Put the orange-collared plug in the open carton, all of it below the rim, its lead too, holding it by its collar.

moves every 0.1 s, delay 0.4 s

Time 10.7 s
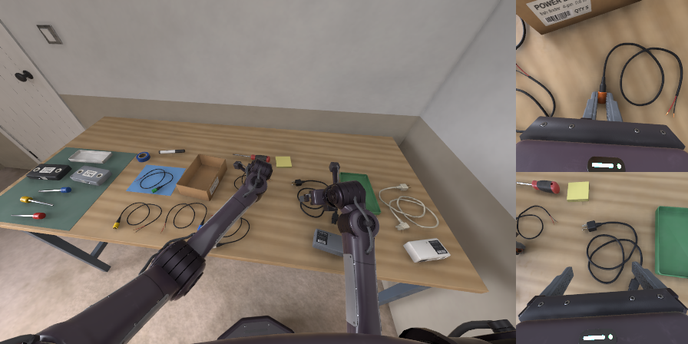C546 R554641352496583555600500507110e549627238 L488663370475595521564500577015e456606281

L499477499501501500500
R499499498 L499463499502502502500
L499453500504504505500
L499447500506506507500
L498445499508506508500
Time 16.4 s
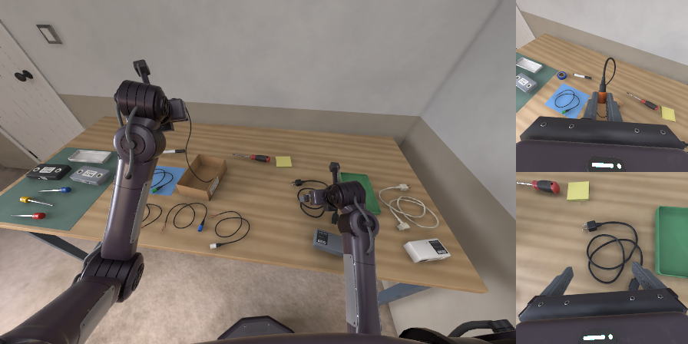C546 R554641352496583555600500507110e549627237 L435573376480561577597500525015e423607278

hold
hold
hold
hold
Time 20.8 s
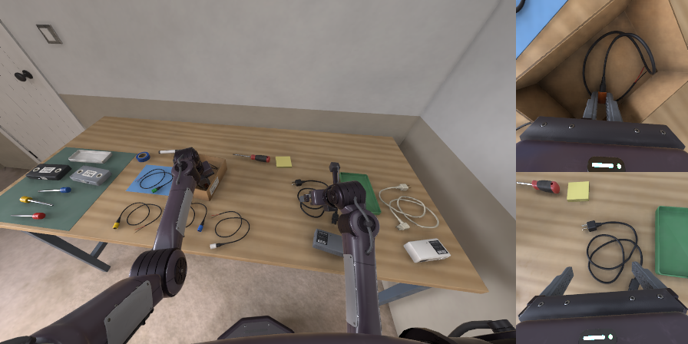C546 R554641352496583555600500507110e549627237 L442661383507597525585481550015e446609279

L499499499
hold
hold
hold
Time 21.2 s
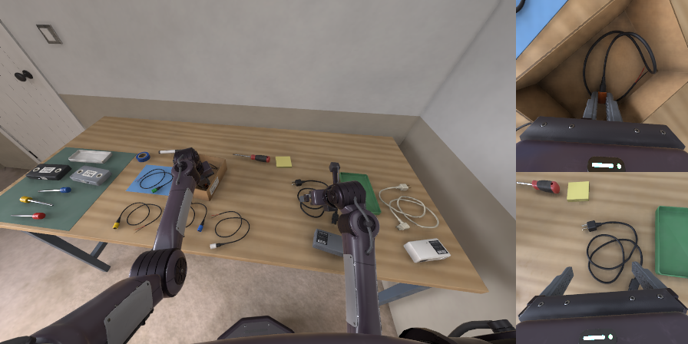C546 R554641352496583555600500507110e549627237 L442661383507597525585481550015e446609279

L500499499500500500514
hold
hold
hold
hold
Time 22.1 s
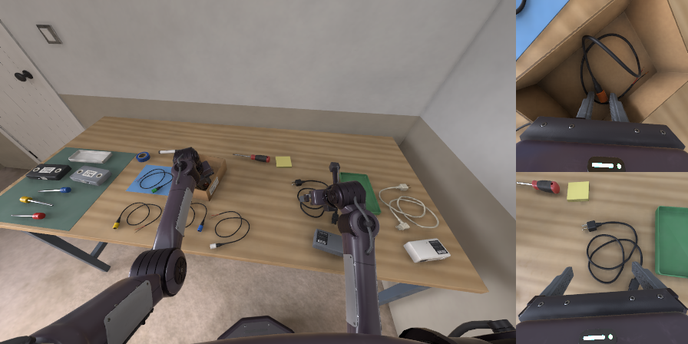C546 R554641352496583555600500507110e549627237 L442660383507597525585481550028e446609279

L499465495
L499462496502500501500
L499460498504500502500
L499460499506500504500
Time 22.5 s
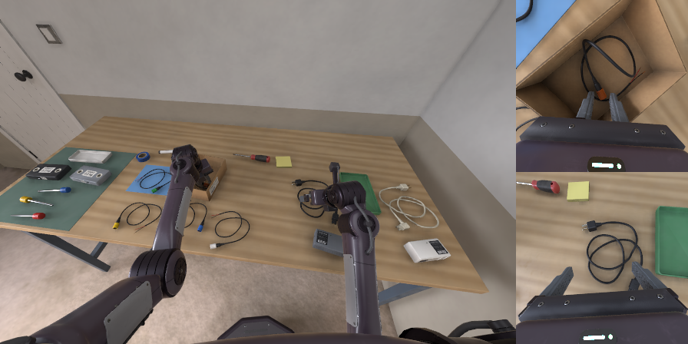C546 R554641352496583555600500507110e549627237 L441654382507597525585481550029e446609279

L499461500508500506500
L499471500507500505500
L499486500
hold
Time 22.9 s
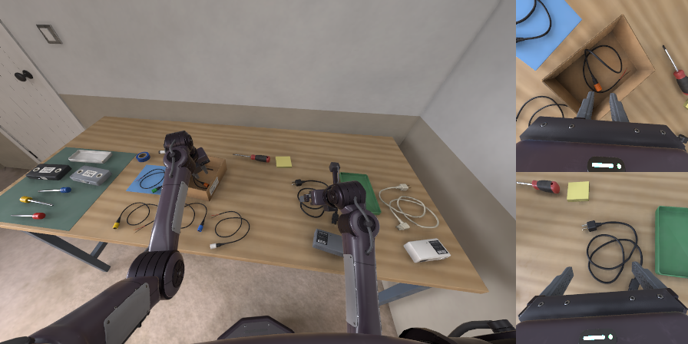C546 R554641352496583555600500507110e549627237 L441636382504595530585481549029e444610278

hold
hold
L496503513499502503472
L491508527499503506500
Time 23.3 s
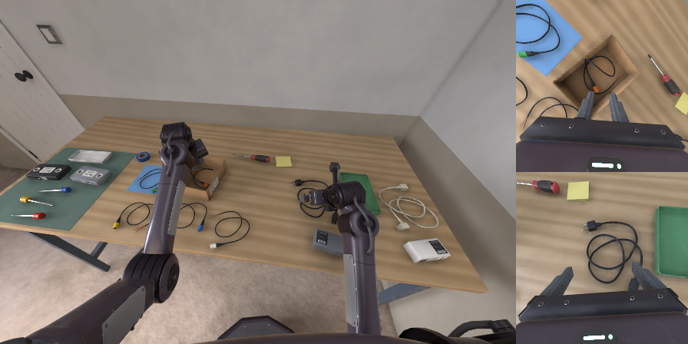C546 R554641352496583555600500507110e549627237 L440629382500593536586482548029e442610278

L488510535498504507500
L488512535498504507500
L490515528499502508500
L493520518500499507500
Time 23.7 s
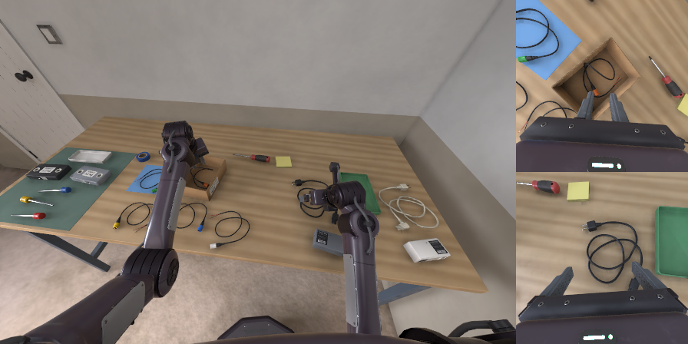C546 R554641352496583555600500507110e549627238 L439631389497594535588486546029e441606283

L495521508500499505500
L497520501499499502500
L497520496
L498519492498500499500
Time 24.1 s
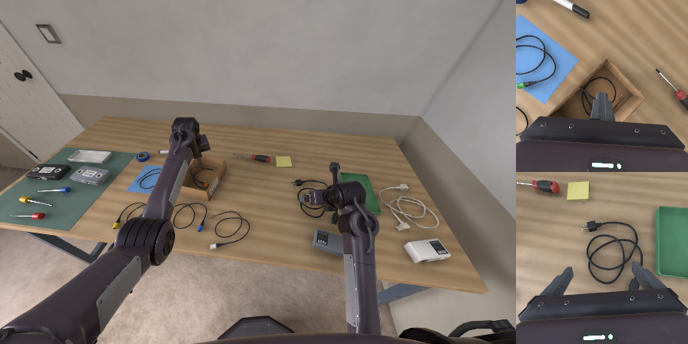C546 R554641352496583555600500507110e549627237 L435638401487594532590497543000e440594292

L496516486496500498500
L496510482496500498500
L495510478495500498500
L495510478494500497500
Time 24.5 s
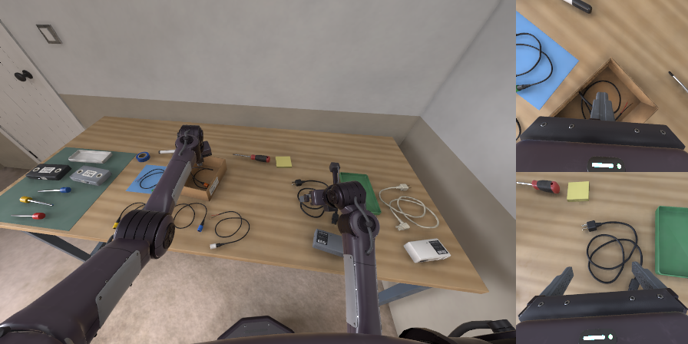C546 R554641352496583555600500507110e549627237 L434647401485594531590500544000e440592293

L495510480495500497500
L496510480495500498500
L496510481495500498500
L496509483497500498500
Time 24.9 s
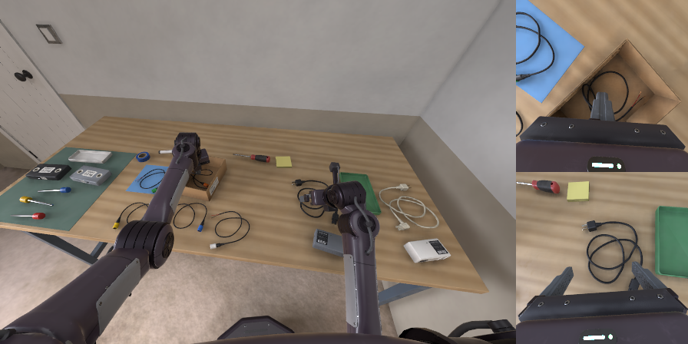C546 R554641352496583555600500507110e549627237 L431653392489597522590500544000e439598289

L496509485498500499500
L496505486498500499500
L498490491500500500500
L500475496503500502500
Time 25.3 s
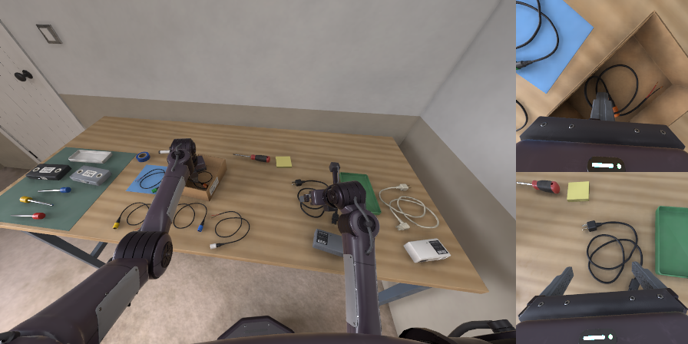C546 R554641352496583555600500507110e549627237 L430657385493598516590500544000e438603285

L501465499504500502500
L501462498505500503540
L501458496508500504500
L502456493511500505500
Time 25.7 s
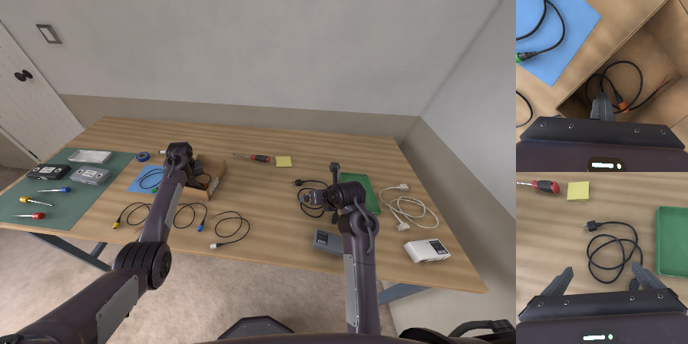C546 R554641352496583555600500507110e549627237 L429654381492598517590500544000e437607281

L502458491513500506500
L502463491512500506500
L501478494507500504500
L501493498
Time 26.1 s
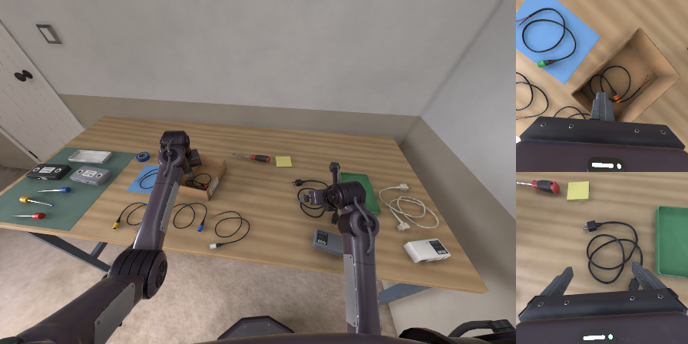C546 R554641352496583555600500507110e549627237 L429638380487596527590500544000e435608279

hold
hold
hold
hold
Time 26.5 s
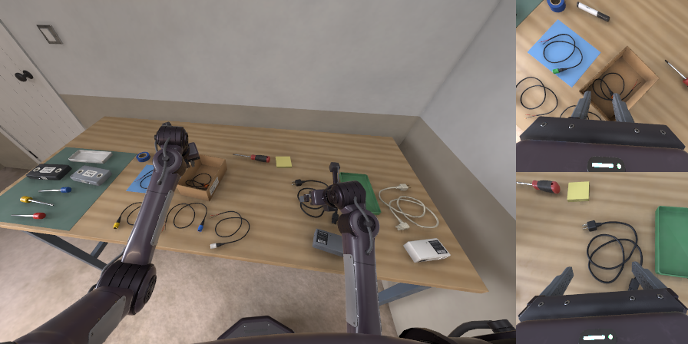C546 R554641352496583555600500507110e549627238 L430626378481590540590500544040e430612274

hold
hold
hold
hold
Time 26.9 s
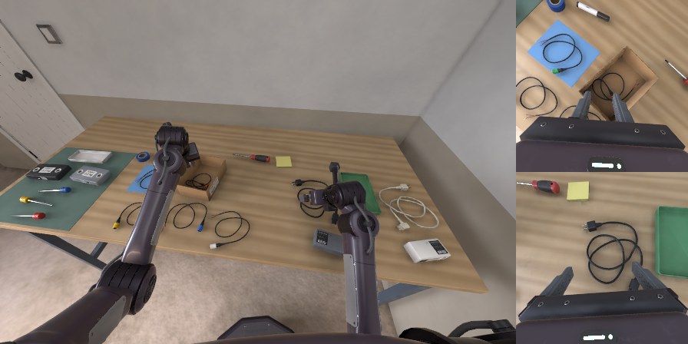C546 R554641352496583555600500507110e549627237 L430626378481590539590500544040e430612274

hold
hold
hold
hold
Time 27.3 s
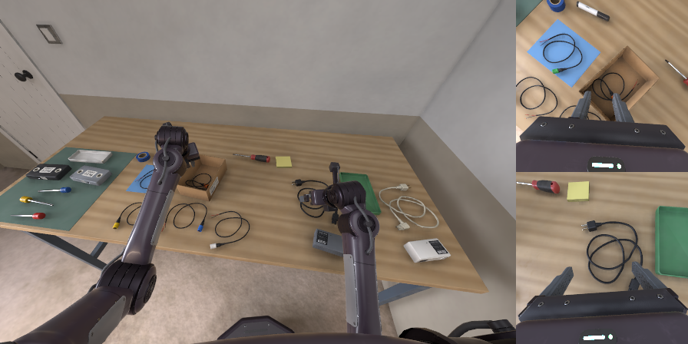C546 R554641352496583555600500507110e549627237 L430626378481590539590500544040e430612274

hold
hold
hold
hold
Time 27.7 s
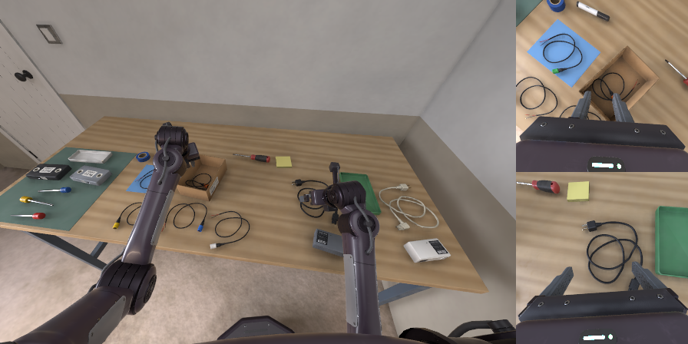C546 R554641352496583555600500507110e549627237 L430626378481590539590500544040e430612274

done
